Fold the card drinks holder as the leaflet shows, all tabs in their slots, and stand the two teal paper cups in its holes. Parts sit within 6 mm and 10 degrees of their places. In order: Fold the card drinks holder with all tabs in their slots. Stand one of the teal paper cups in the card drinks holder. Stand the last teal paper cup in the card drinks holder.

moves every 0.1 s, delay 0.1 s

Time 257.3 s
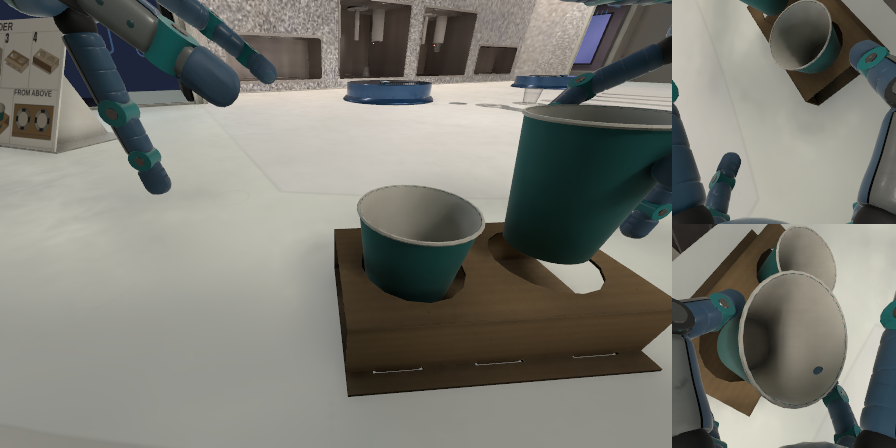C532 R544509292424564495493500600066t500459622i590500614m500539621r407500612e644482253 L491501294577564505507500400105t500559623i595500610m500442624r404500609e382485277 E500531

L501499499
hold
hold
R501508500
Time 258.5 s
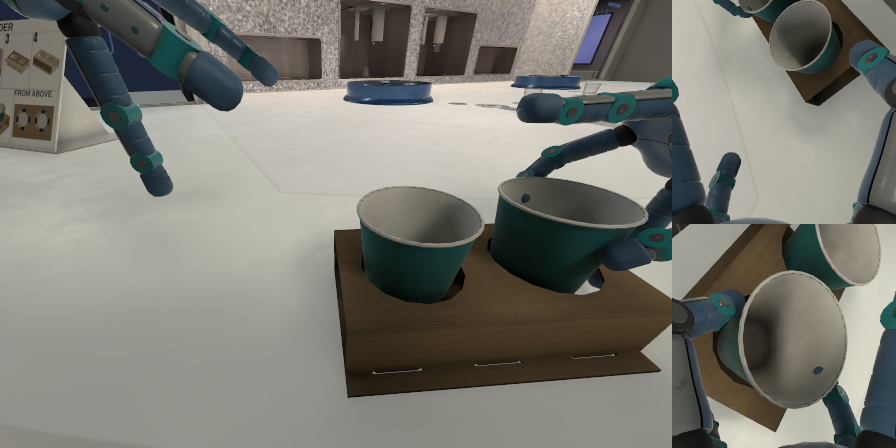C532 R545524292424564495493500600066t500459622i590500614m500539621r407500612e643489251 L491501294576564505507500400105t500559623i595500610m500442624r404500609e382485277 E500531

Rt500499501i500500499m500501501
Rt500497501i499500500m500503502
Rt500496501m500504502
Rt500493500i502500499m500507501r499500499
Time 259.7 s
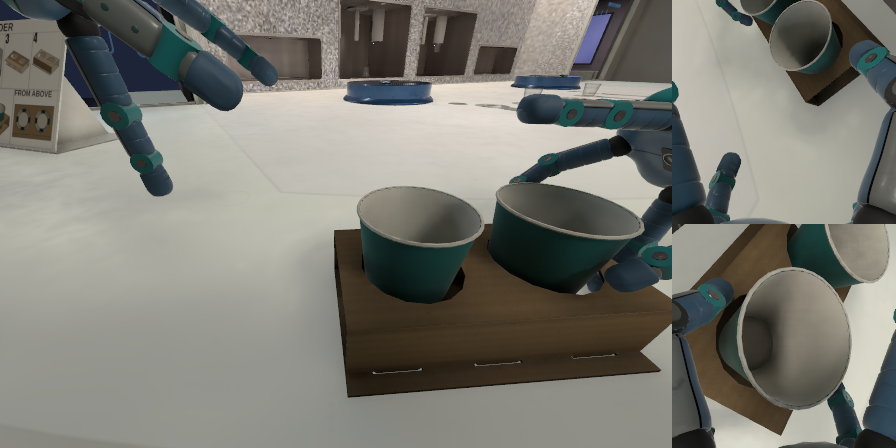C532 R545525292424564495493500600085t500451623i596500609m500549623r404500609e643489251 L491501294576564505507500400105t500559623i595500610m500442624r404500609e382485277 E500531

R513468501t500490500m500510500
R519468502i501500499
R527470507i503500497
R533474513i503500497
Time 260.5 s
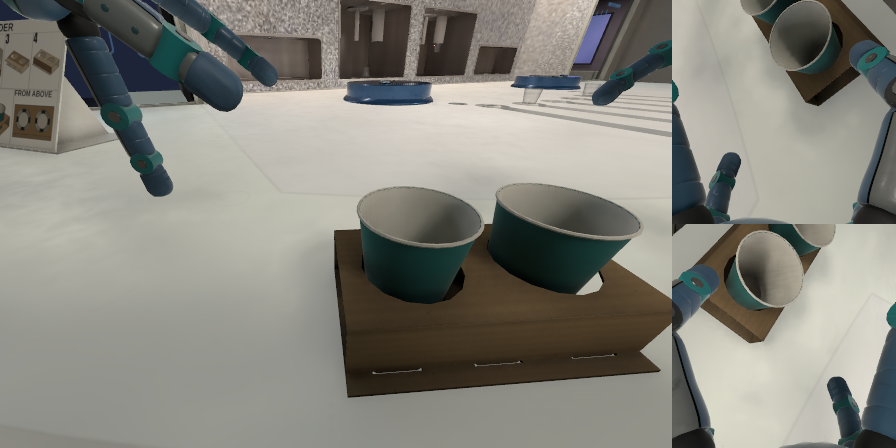C532 R566504300424564495493500600104t500441623i594500611m500559624r404500609e648476244 L491501294576564505507500400105t500559623i595500610m500442624r404500609e382485277 E500531

Ri502500498
hold
hold
Ri502500498
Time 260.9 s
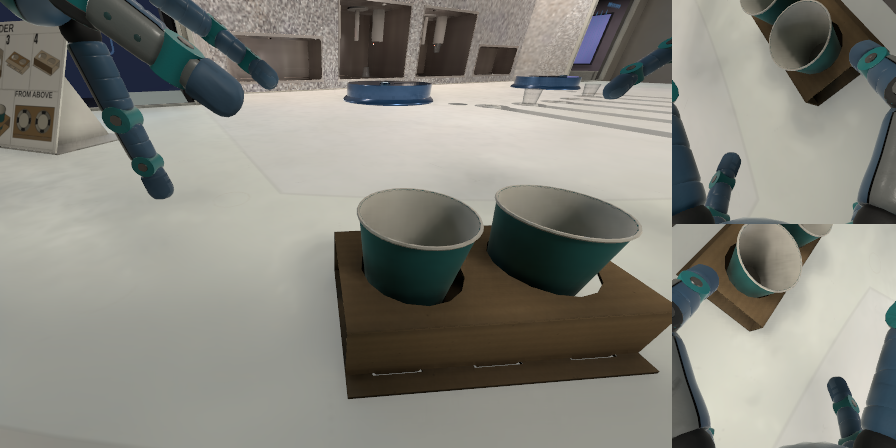C532 R568503302424564495493500600104t500441623i593500611m500559624r404500609e648475243 L491502294576564505507500400105t500559623i595500610m500442624r404500609e382486277 E500531

R499499499
R499499500i502500498
Ri502500498
Ri502500498
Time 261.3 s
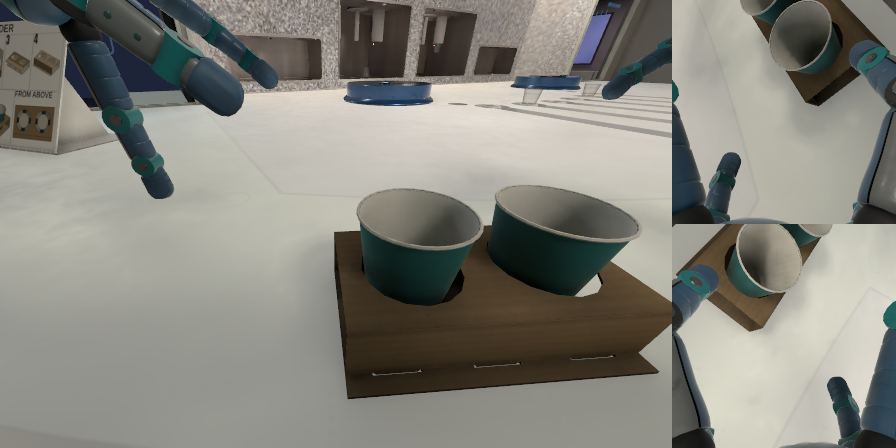C532 R568503302424564495493500600104t500441623i592500612m500559624r404500609e648475244 L491501294576564505507500400105t500559623i595500610m500442624r404500609e382486277 E500531

Ri502500498
R500499499
hold
Ri504500497
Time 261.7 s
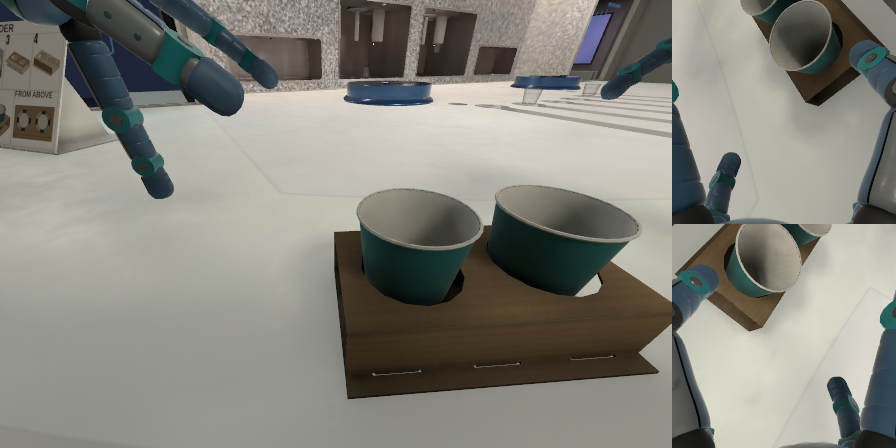C532 R568503302424564495493500600104t500441623i590500614m500559624r404500609e648475244 L491501294576564505507500400105t500559623i595500610m500442624r404500609e382486277 E500531

R500499499
hold
Ri503500497
Ri503500497
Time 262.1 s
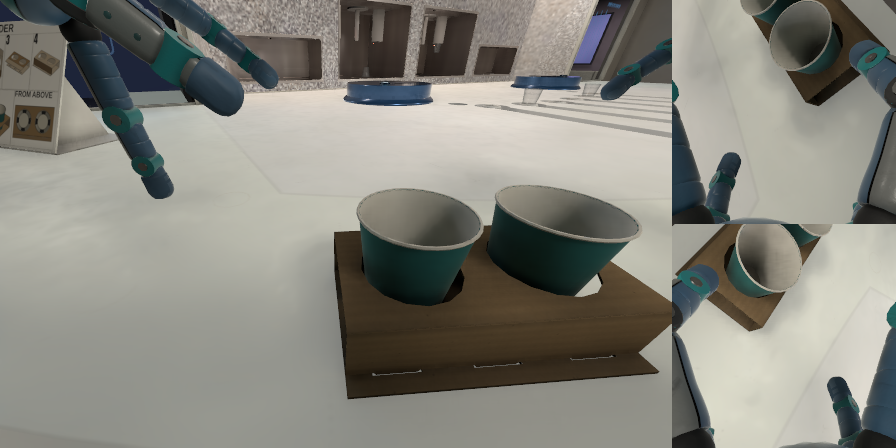C532 R568503302424564495493500600104t500441623i593500611m500559624r404500609e648475244 L491501294576564505507500400105t500559623i595500610m500442624r404500609e382486277 E500531

Ri503500497
hold
hold
hold
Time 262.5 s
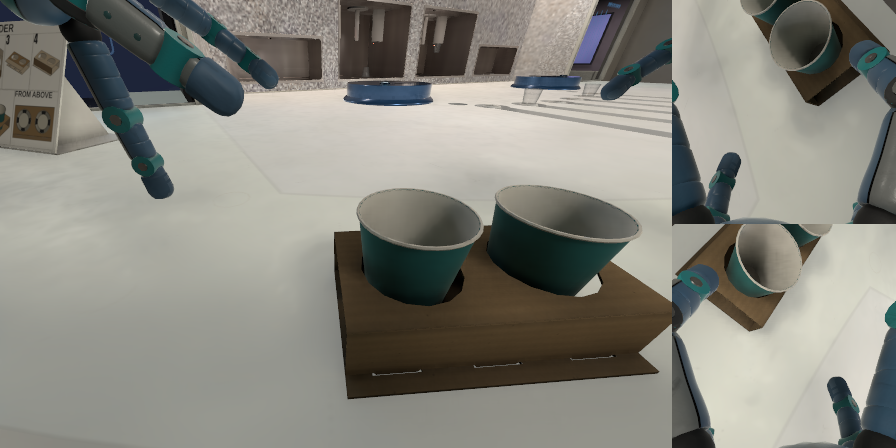C532 R568503302424564495493500600104t500441623i593500611m500559624r404500609e648475244 L491501294576564505507500400105t500559623i595500610m500442624r404500609e382486277 E500531

hold
hold
hold
hold
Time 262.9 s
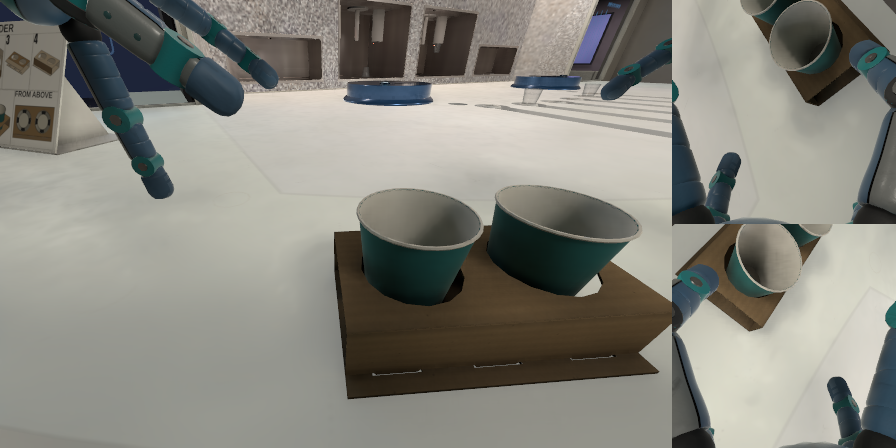C532 R568503302424564495493500600104t500441623i593500611m500559624r404500609e648475244 L491501294576564505507500400105t500559623i595500610m500442624r404500609e382486277 E500531

done
